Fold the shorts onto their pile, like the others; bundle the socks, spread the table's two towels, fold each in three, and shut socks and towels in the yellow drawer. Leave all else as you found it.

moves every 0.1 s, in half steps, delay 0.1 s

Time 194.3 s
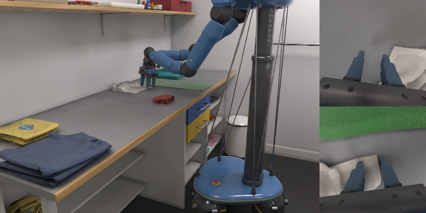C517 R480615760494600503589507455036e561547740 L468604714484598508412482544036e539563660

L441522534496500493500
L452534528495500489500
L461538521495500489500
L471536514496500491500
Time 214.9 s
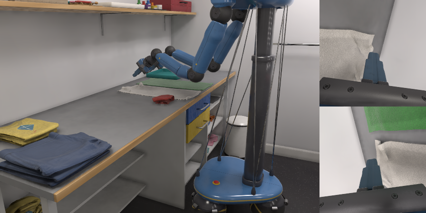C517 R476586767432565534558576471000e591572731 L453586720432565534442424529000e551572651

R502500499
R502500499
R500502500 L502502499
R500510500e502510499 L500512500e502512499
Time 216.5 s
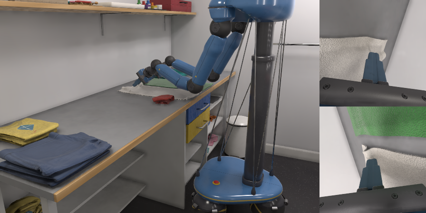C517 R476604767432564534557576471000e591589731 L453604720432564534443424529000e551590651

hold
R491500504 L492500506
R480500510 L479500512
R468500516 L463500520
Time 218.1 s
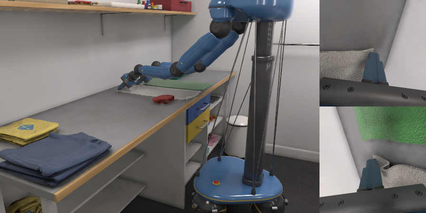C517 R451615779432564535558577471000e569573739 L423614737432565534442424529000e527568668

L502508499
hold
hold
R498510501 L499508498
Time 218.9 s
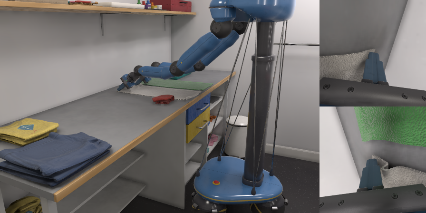C517 R449615780431564535557577471000e566571740 L422615736431564535443423529000e526567668

R484508512 L490508489500500500500
R484508512 L489506487
R484508512 L489506487499500498500
R486508512 L491506491
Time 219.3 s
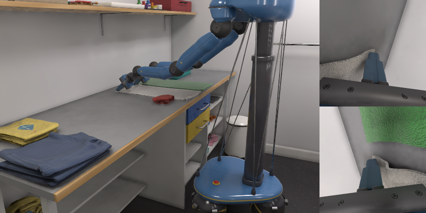C517 R446615783431564535557577471000e562566741 L420615734431564535443423529000e525567667

R491506509 L493506495
R496506504 L496506496
hold
R499506503
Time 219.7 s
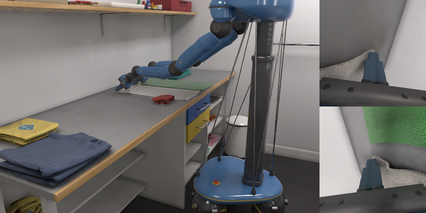C517 R444615783431564535557577471000e560564742 L420615733432564535443423529000e524566667

hold
R499504503 L499504498
R501492502 L501492497
R504478500 L504478496
R516460492 L516460492
R530450483499500498500 L528448488499500498500
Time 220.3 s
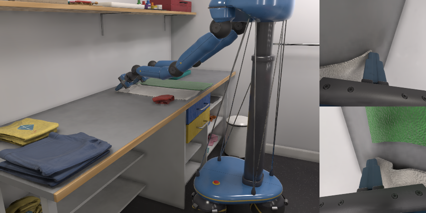C517 R445612783432564535558577471000e563567741 L420612732432564535443423529000e526569665

R541452475 L543452483
R547462472499500498500 L551464481499500498500
R551478468498500496500 L556478481498500496500
R550486466 L556486481
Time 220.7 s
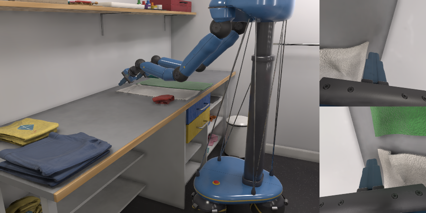C517 R454602778433566534559576471000e571576738 L430602729433566534441425530000e534577661

R541494471499500498500 L546492484499500498500
R530496480 L534498488
R517498489 L517500494
L504500500
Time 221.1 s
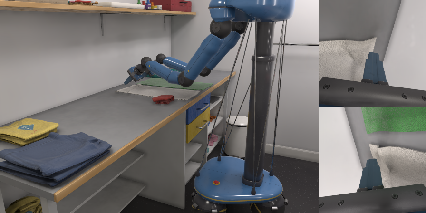C517 R462601772433567534559575470000e577581735 L439601725434567534441425530000e539582658

hold
hold
R500498500
R500490500e498490501 L502490499e500490500
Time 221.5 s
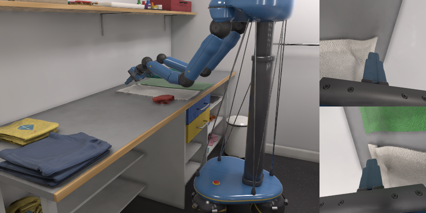C517 R462601772433567534560575470000e577581735 L439601726434567534441425530000e539582658

R500476500e498474501 L502476499e500476500
R500460500e498462501 L500460500e500462500
R502450499e498456501 L500450500e498456501
R502446499e497454499 L502446499e496454502
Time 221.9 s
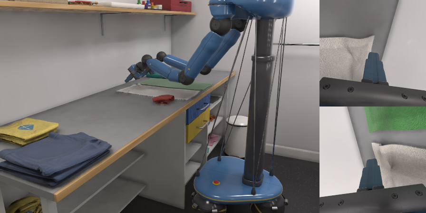C517 R462595772433567534560575470000e577574735 L439594726434567534441425530000e539574659

R502452499e498456501 L502452499e498456501
R500456500e498458501 L500456500e498458501
R500460500e498458501 L500460500e500460500
R500462500e500458500 L500462500e500460500
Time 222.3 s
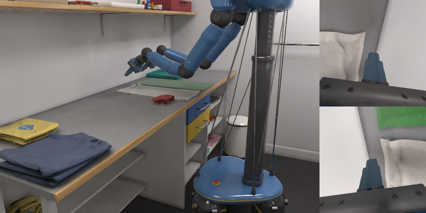C517 R462584772433567534560575470000e577564735 L439584726434567534440425530000e539565659

R502470499e502460499 L500468500e502460499
R502482499e502472499 L500482500e502472499
hold
hold
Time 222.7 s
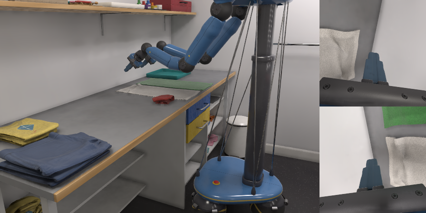C517 R463579772433567534560575470000e577558735 L439579726434567534440425530000e539559658

L500498500
hold
hold
B496501500
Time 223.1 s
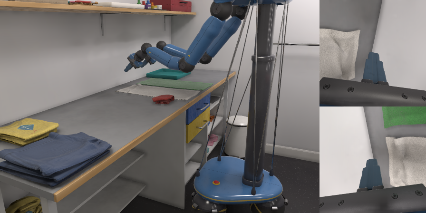C517 R462579772433567534560575470000e577558735 L439579726434567534441425530000e539559658

B485502500
B470503500
B456504500
B447506500
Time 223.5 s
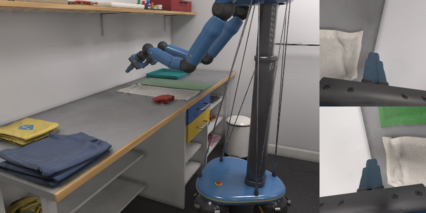C517 R468580768434567533560574470000e587558729 L445580722434567534440426530000e549559652

R511488495 B442506499
B442506499
B447506500
B456505500
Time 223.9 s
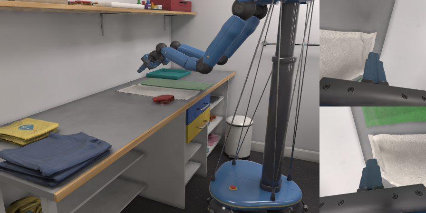C517 R492578753433566534559575470000e609558715 L468578707434566534441425530000e570559638

B468503500
B481502500
R496506504499500498500
hold
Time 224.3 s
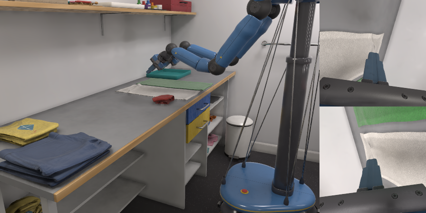C517 R503578746433566534559575470000e617558709 L479578700433566534441425530000e579559633

R493506504
hold
hold
hold
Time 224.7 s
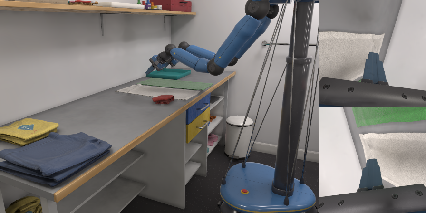C517 R501579748434567534560574470000e616558710 L477579701434567534440426530000e578559633

hold
hold
hold
hold
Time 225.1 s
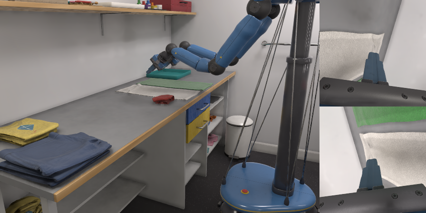C517 R502579747434567534560574470000e616558710 L478578700434567534441425530000e578559633

R517502494498500496510 L517502494498500496510
R539504485496500493509 L538504483496500493509
R560510477495500489500 L559510475495500489500
R572516471493500486514 L572516469493500486514
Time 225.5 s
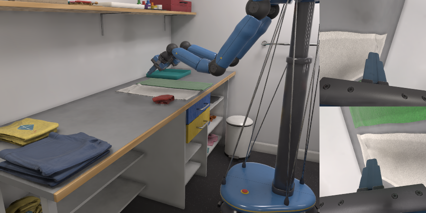C517 R507580745436570532563571469000e621561708 L483580698436570533438428531000e582562631

R576524469492500484500 L575522467491500482500
R577528471491500482520 L573528468491500482512
R575532471491500482500 L573532468491500482500
R574534470491500482524 L573534468491500482508
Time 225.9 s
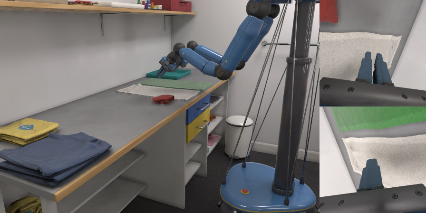C517 R524585738445579528571561464009e630567706 L500585691446579528429439536020e590567626

R573538468490500480500 L573538468491500482500
R572540469490500480507 L572540469490500480507
R570542470491500482500 L570542470490500480500
R566544471491500482503 L567544469490500480503
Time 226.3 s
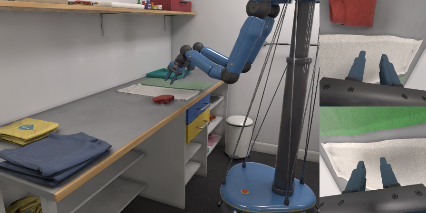C517 R540593731457588522578548461033e640571703 L516593684457588522422452540033e598571621

R562544471489500479500 L563544469488498481500
R557542471488500477500 L555542472489498479500
R550542475488500477500 L548542476488500477500
R543542479488500475500 L543542479488500475500
